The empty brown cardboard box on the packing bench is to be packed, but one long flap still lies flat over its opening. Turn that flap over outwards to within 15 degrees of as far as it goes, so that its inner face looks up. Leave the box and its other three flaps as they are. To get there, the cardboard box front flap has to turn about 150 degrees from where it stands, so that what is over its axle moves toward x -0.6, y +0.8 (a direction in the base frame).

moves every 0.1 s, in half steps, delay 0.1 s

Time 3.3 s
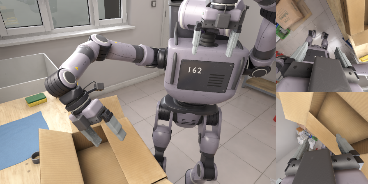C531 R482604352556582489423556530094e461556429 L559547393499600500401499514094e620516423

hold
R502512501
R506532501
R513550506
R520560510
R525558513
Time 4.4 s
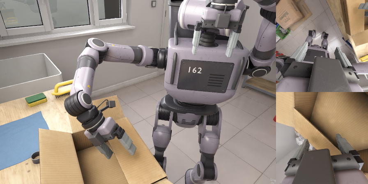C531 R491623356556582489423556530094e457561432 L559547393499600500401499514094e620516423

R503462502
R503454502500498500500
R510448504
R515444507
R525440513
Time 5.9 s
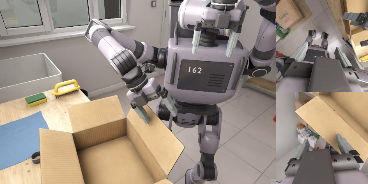C531 R523597372556582490423556529094e460544442 L559547393499600500401499514094e620517423

R528528512
R515520507
hold
R500502500
hold
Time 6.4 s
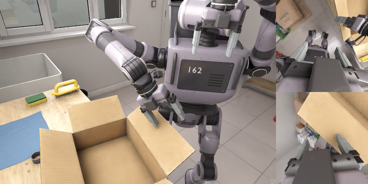C531 R530603375556582490423556529094e461544441 L559547393499600500401499514094e620516423

hold
R494484499
R484460492
R474438489
R471426487
R471426487
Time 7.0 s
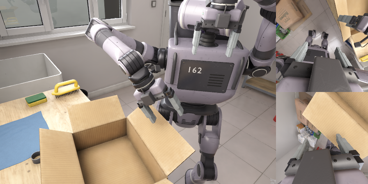C531 R527595374556582490423556529094e461543442 L559547393499600500401499514094e620516423

R475432487
R478442489
R482452491
R487470494
R495488497
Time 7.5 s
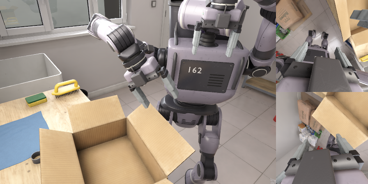C531 R520578370556582490423556529094e463539443 L559547393499600500401499514094e620516423

hold
R500500500
hold
hold
hold
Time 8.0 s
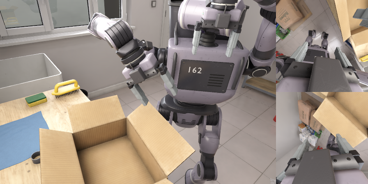C531 R519577370556582490423556529094e463539443 L559547393499600500401499514094e620516423

hold
hold
hold
hold
hold
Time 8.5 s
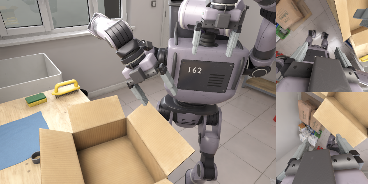C531 R519577370556582490423556529094e463539443 L559547393499600500401499514094e620516423

done
